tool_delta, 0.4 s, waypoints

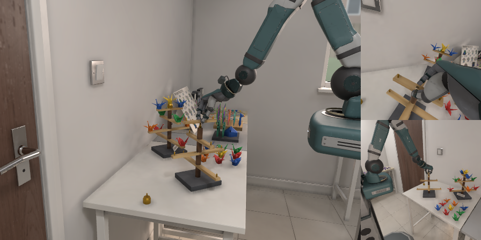R 87 243 1044, -39 89 -25, -52 1 86, 7, tips 17 31 125, 15 61 126, 7 44 64. Base. Camera 506, 1 23 97, 100 -3 0

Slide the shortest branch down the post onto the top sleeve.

R491500517499501501493t500508498i501493498m500500500 B500500500
